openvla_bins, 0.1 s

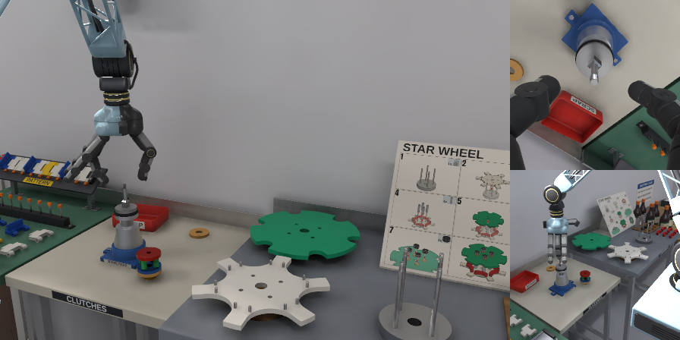R -328 10 1202, 0 95 30, -95 9 -30, 69, tips 0 -47 176, 30 125 157, 0 45 178, -30 125 157. Base. Camera 595, 1 -96 -29

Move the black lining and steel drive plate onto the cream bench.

128 133 130 128 128 128 115 128 128 128 128 128 128 128 128 128 128 128 128 128 128 128
